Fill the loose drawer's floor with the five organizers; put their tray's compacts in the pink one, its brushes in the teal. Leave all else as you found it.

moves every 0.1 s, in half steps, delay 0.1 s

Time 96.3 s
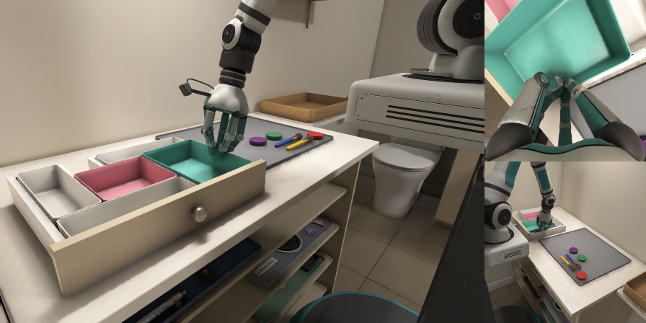C522 R489557406480596478559529575011t500489645i507498651m506513646r491512646l490497647e555411407

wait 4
Ri494506497l504504497
Rt500499500i499504498m501496499r501498499l500502498
Rt500492500i508501498m504500500r499501500l494500499
Rt500488500i517498499m506503500r497504500l489499500
Ri520497500l489499501
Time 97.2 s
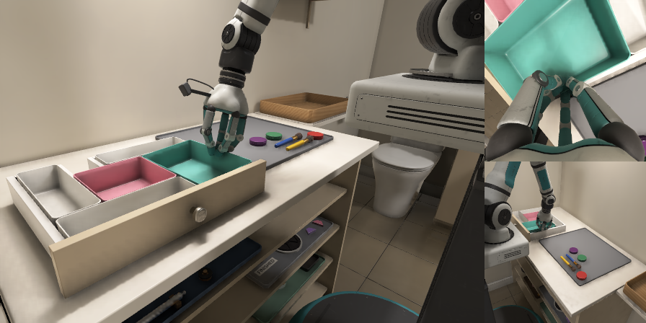C522 R489557406480596478559529575015t500484645i509497649m507514646r491513646l488495646e554411407

Ri513498497m506503501r496505501l491499501
Rt500499501i504498497m505503502r496504502l494499500
Rt500501501i498499498m505503502r496504502l499500500
Ri497499500m504504502r497504502l501500500
Rr497504502l502500500
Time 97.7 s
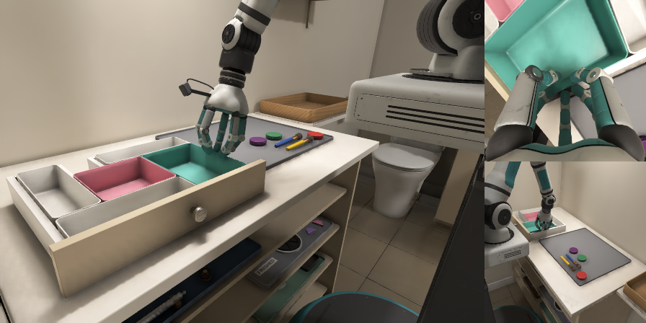C522 R489557406480596478559529575024t500477646i523495647m512515646r489515645l478494647e554411407

Rt500501500m503504502r497505503l502500500
hold
hold
R503488501i499499500m502504503r496505503
R504476505t500498501i502498500m504507503r494508503l498498500
R513464521502500499500t500494501i505497500m503506501r495507501l494497500
